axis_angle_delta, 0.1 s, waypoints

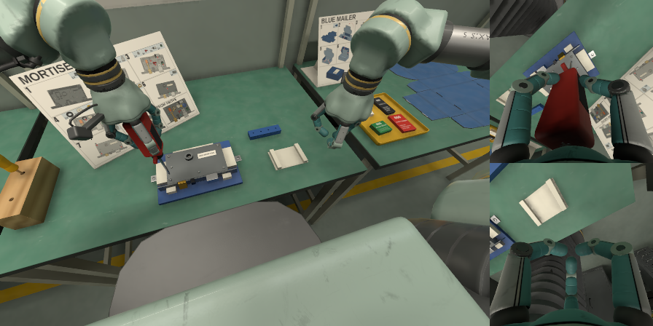R 347 -329 169, 0 0 -100, -86 -50 0, 15, tips 0 -15 132, 14 8 132, -13 8 133. L 433 110 207, -1 -1 -100, 10 99 -1, 39, tips 0 22 145, 24 -15 146, -26 -18 145. Base. Camera 94 -21 536, 54 -17 -82, -29 -96 0

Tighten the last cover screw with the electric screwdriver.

right position: 0.0 0.0 0.0; rotation: -0.61 -0.79 -0.04 0.1; gripper: 1.5; thumb: 0.0 0.0 0.0; index: 0.0 0.0 0.0; middle: 0.0 0.0 0.0
left position: -0.3 0.6 -0.3; rotation: 0.20 0.12 0.97 0.5; gripper: 2.4; thumb: -0.1 -1.5 -0.6; index: -4.4 1.2 -2.8; middle: 4.1 1.6 -2.5
base: 0.0 0.0 0.0
